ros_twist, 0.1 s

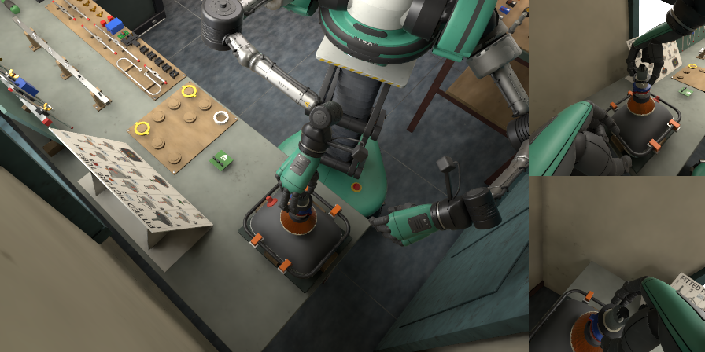R 555 12 269, 4 13 -99, 95 -30 0, 48, tips 15 15 124, 24 78 125, 6 78 125, -10 40 64, -21 39 58. L 512 198 265, -30 -37 -88, -78 62 1, 21, tips 15 -21 125, 15 -72 125, 6 -43 74, -10 -40 66, -21 -39 60. Base. Camera 932 95 1152, -40 -19 -90, -42 91 0

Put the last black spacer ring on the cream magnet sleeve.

right_twist: {linear: {x: 0.002, y: -0.006, z: -0.007}, angular: {x: 0.00, y: 0.00, z: 0.00}}
right_gripper: {position: 0.045}
right_thumb: {thumb_x: 0.000, thumb_y: 0.000, thumb_z: 0.000}
right_index: {index_x: 0.000, index_y: 0.000, index_z: 0.000}
right_middle: {middle_x: 0.000, middle_y: 0.000, middle_z: 0.000}
right_ring: {ring_x: 0.000, ring_y: 0.000, ring_z: 0.000}
right_little: {little_x: 0.000, little_y: 0.000, little_z: 0.000}
left_twist: {linear: {x: 0.000, y: 0.000, z: 0.000}, angular: {x: 0.00, y: 0.00, z: 0.00}}
left_gripper: {position: 0.021}
left_thumb: {thumb_x: 0.000, thumb_y: 0.000, thumb_z: 0.000}
left_index: {index_x: 0.000, index_y: 0.000, index_z: 0.000}
left_middle: {middle_x: 0.000, middle_y: 0.000, middle_z: 0.000}
left_ring: {ring_x: 0.000, ring_y: 0.000, ring_z: 0.000}
left_little: {little_x: 0.000, little_y: 0.000, little_z: 0.000}
cmd_vel: {linear: {x: 0.000, y: 0.000}, angular: {z: 0.00}}
